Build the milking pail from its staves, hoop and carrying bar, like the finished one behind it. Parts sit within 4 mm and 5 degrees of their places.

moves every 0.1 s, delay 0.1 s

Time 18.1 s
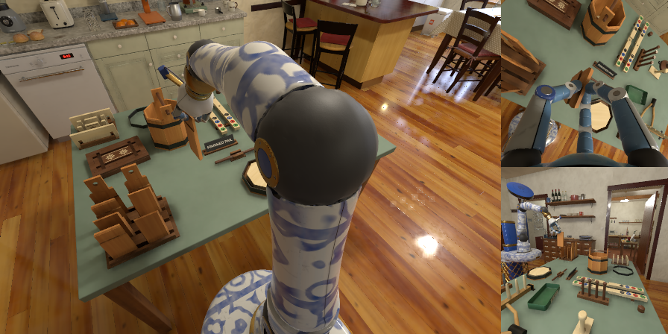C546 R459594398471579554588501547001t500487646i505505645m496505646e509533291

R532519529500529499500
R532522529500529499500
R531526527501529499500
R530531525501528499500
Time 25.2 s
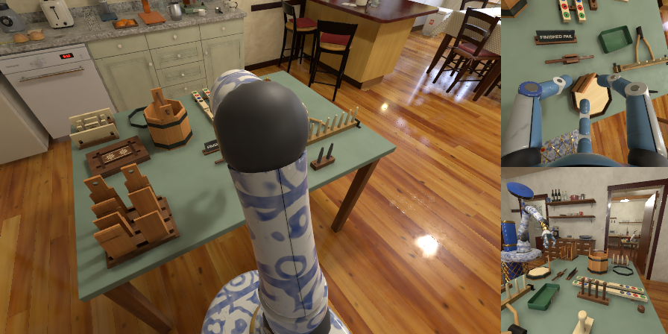C546 R485619410502577563600501494045t500470646i526515646m474515647e503535299

R472489488500472500500
R471491488499472500500
R471493489499472501500
R470494489499472501500
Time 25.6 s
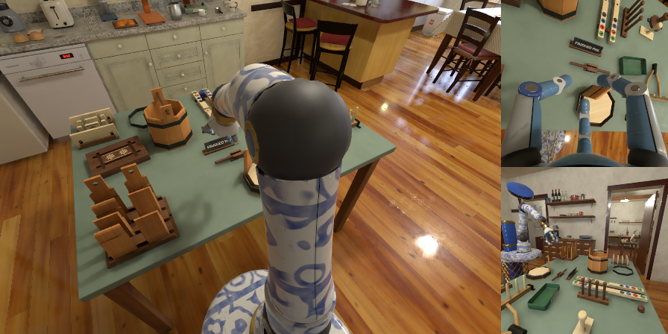C546 R472614404478578559594500534045t500470646i526515646m474515647e509534296

R470494490500472501500
R469495490500472501500
R469496490500472501500
R469497490499472501500
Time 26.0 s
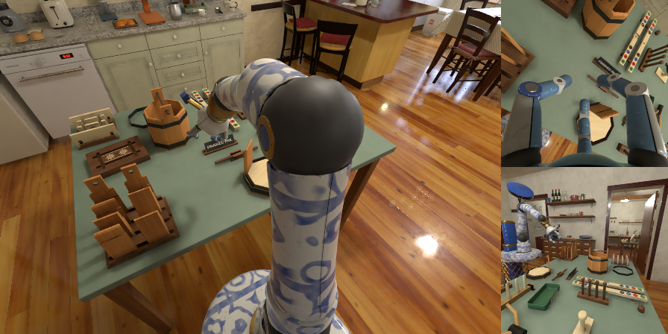C546 R458612399457578546573500569045t500470646i526515646m474515647e511535300

R469498490499472501500
R469499490499472500500
R469500490500473500500
R469500490500473501500
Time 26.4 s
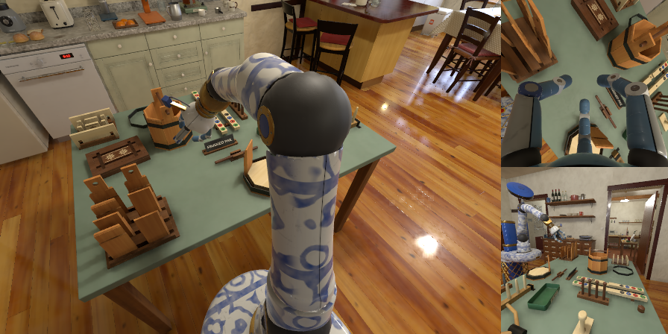C546 R444611394443579524539500592045t500470646i526515646m474515647e510538309

R469501490500473501500
R469502490500472500500
R468503490500472500500
R467504490499473500500
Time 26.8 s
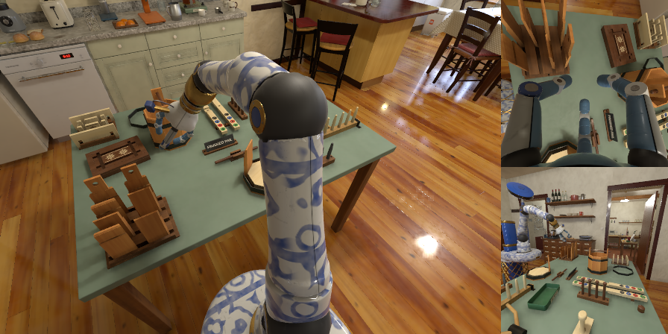C546 R431612389438579500499500600045t500470646i526515646m474515647e506545321

R466506489499473500500
R463511488500475501500
R459517486500478501500
R465522487500485500500
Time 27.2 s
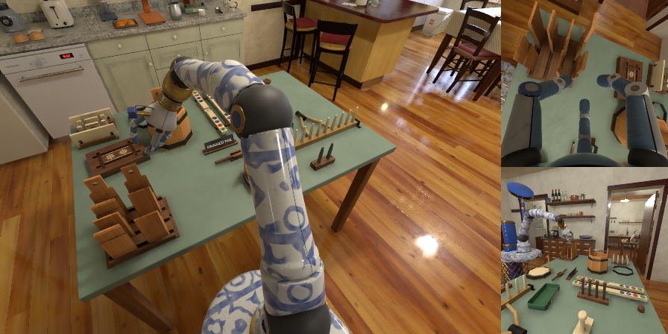C546 R416616384443579476462500592045t500470646i526515646m474515647e496557334

R478524492500492500500
R490517496
R497508498
hold
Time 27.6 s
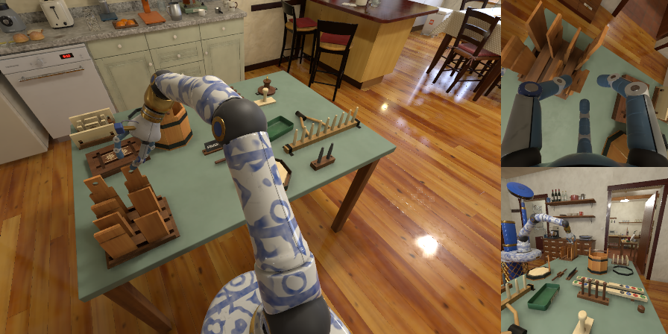C546 R407624380446579470452501588045t500470646i526515646m474515647e491562337

hold
hold
hold
R500505500t500503500i498499500m503498500
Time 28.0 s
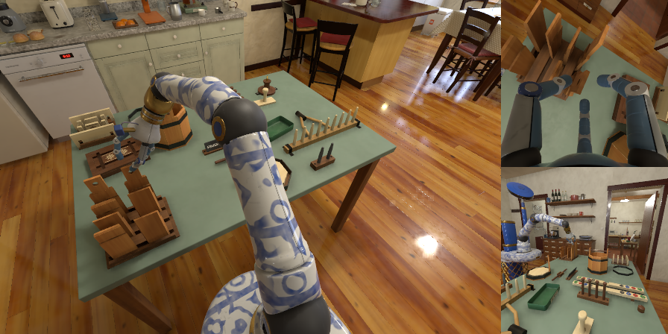C546 R407624380446579470452501588045t500470646i526515646m474515647e492562337

R499512500t500505500i496498500m504497500
R497517499
R496520498t500505500i496498500m504498500
R496521498t500504500i496498500m504498500
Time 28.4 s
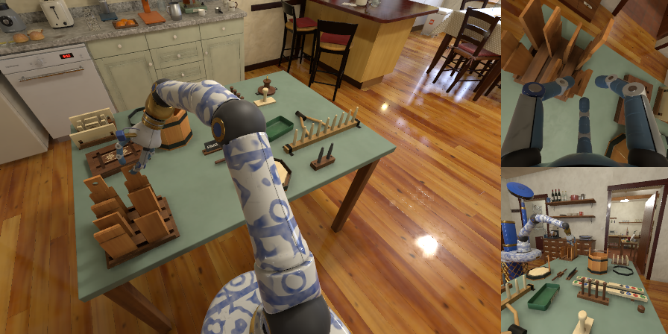C546 R406631380446579470452501588035t500475646i523513646m478513647e491564338

R497519498t500504500i496498500m504498500
R498514498501500500500t500504500i496498500m504498500
R499509499t500504500i496498500m504498500
Rt500504500i496498500m504498500
